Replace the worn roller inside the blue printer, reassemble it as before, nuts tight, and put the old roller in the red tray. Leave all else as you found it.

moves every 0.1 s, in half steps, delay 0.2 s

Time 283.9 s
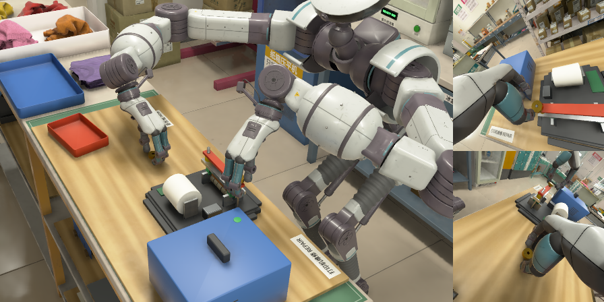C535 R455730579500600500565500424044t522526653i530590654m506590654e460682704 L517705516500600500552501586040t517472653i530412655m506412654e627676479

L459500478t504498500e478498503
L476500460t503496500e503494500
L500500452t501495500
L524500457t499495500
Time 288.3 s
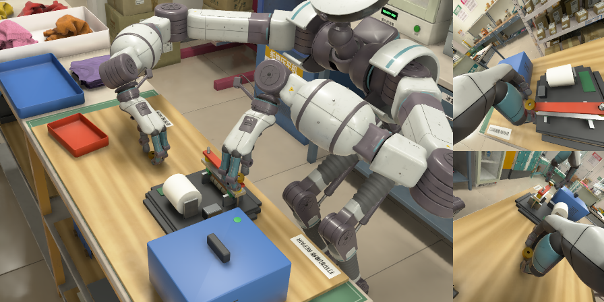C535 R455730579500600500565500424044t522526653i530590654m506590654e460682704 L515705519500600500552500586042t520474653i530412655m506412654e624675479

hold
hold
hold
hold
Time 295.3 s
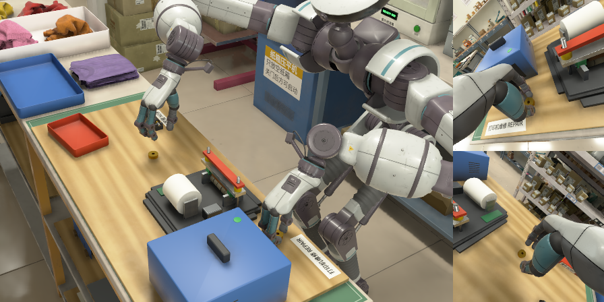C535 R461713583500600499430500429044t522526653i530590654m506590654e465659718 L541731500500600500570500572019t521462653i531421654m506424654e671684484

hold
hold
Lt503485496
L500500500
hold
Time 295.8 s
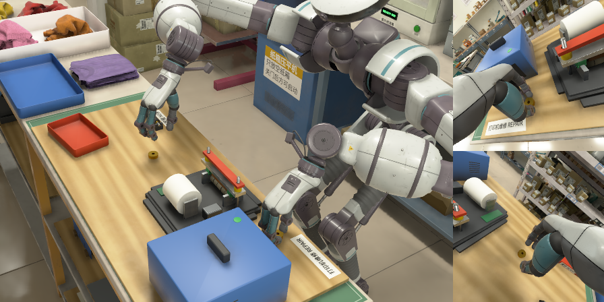C535 R461713583500600499430500429044t522526653i530590654m506590654e465659718 L541731500500600500570500572019t521462653i531421655m506424654e671684484

hold
hold
L500502500t501491498i499507498m500502500
L500504500500502500500t500498500i500501500m500501500
Lt500501500i500499500m500499500
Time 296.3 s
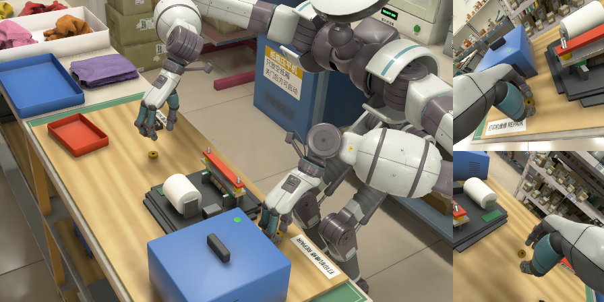C535 R461713583500600499430500429044t522526653i530590654m506590654e465659718 L541731500500600500570500572019t522462653i531421655m506424654e671684484

L500502500500502500500
L500502500500504500500t500501500i500499500m500499500
L500498500i500499500m500498500
L499480502t500504500i500496500m500495500
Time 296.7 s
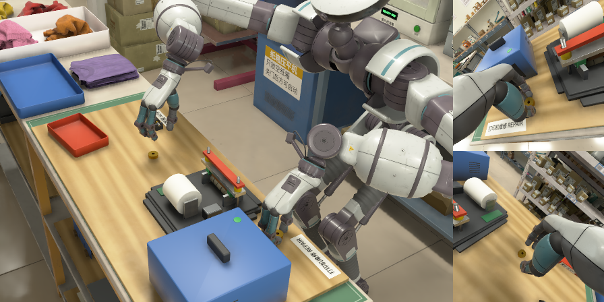C535 R461713583500600499430500428044t522526653i530590654m506590654e465659718 L541731500500600500571500571022t522464653i531419655m506423654e671684484

L498458503t500507500i500493500m500491500
L496426505t500505500i500495500
L495404506i499499500
L488394511
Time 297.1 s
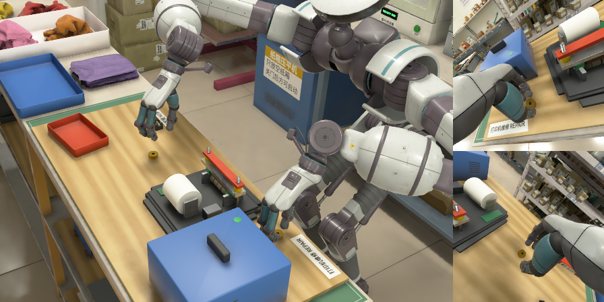C535 R461713583500600500430500429044t522526653i530590654m506590654e465659718 L541727500500600500572500570030t522468653i531415655m506418654e671683484

L481396521501502498500e452474487
L463416540501506498500e436468484
R500500500 L445442559500510500500e416478484
L433470574500514500500e402486485
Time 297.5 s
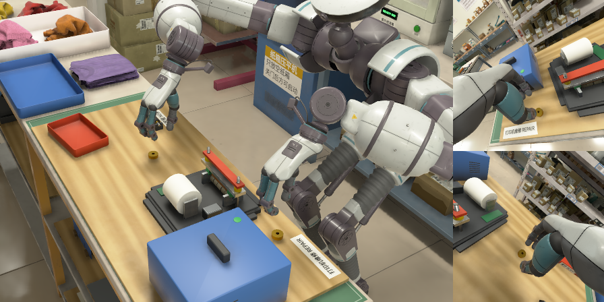C535 R461713583500600500430500429044t522526653i530590654m506590654e465659718 L538706503500600500572500569036t522470653i530414655m506414654e664679482

L426490579500516500500e392492491
L424500583500514500500e393492494
L424502583500514500500e389488501
L427502582500516500500
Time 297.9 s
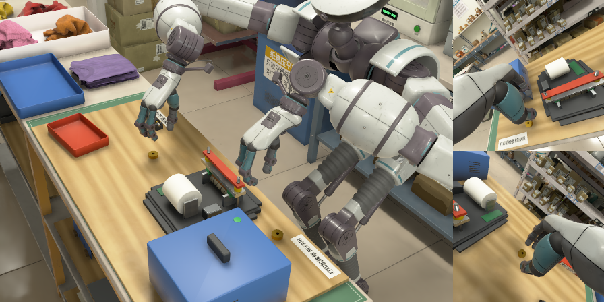C535 R461713583500600500430500429044t522526653i530590654m506590654e465659717 L525697517500600500578500562036t522470653i530414655m506414654e644675479

L430506578500514500500
L445526559500510500500
L464548538502508501500
L485556516e492522501
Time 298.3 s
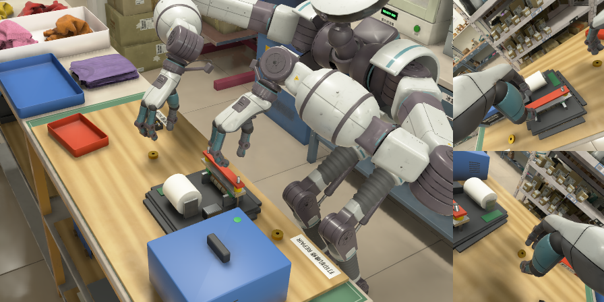C535 R461713583500600500430500429044t522526653i530590654m506590654e465659717 L510698535501600500584499554036t522470653i530414655m506414654e621673480

L498548503
L501528498
hold
hold
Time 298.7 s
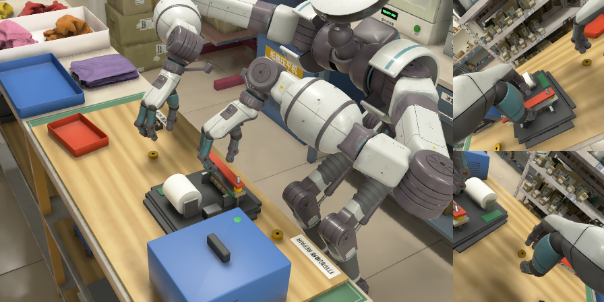C535 R461713583500600500430500428044t522526653i530590654m506590654e465659717 L505708540501600500586499551036t522470653i530414655m506414654e615678481

hold
Lt501490500i500508500m500509500
Lt502478499i501513500m500515499
Li501514499m500515498
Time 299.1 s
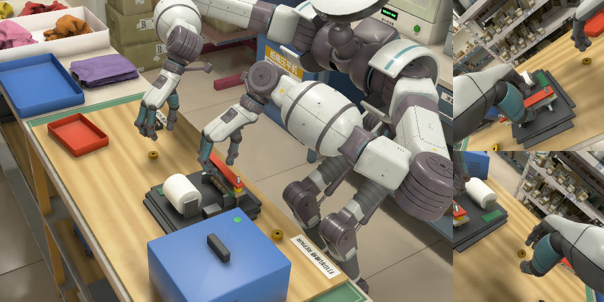C535 R461713583500600499430500429044t522526653i530590654m506590654e465659718 L505710540500600501586499551036t522470653i530414655m506414654e616678480

Lt501485498i500516497m500517496
Lt502476494i499519495m500518494
Lt504465488
Lt503462487
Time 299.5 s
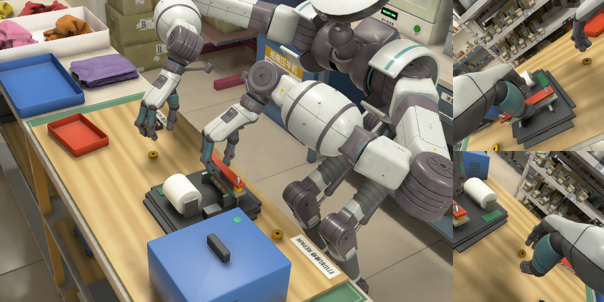C535 R461713583500600499430500428044t522526653i530590654m506590654e465659718 L505709540500600501586500551017t523460655i531422656m506423655e616678480

Lt502461486i499516494
Lt502461486
Lt501460485
hold
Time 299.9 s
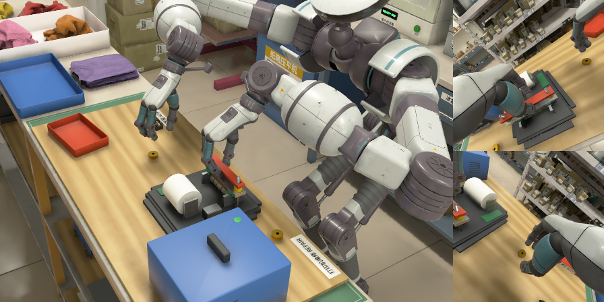C535 R461713583500600499430500429044t522526653i530590654m506590654e465659718 L505709540500600501586500551015t522460655i530424656m504424656e616678480

hold
L500494500
L500484500
L500474500
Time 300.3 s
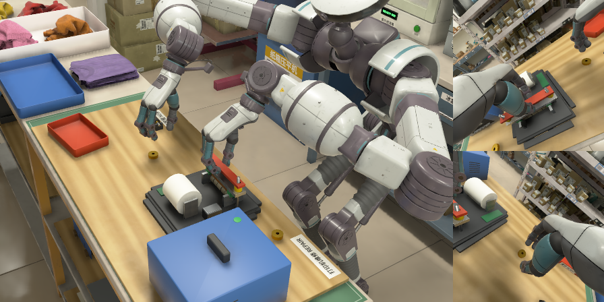C535 R461713583500600499430500428044t522526653i530590654m506590654e465659718 L505709540500600501586500551015t522459655i530423656m504424656e616678480

L500470500
L500468500500500497500
L500470500
L500482500
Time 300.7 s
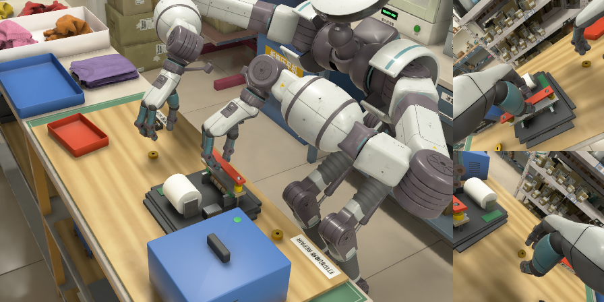C535 R461713583500600499430500428044t522526653i530590654m506590654e465659717 L505705540500600501586499551015t522459655i530423656m504423656e615677481

hold
hold
L506492492
L517486482502500501500
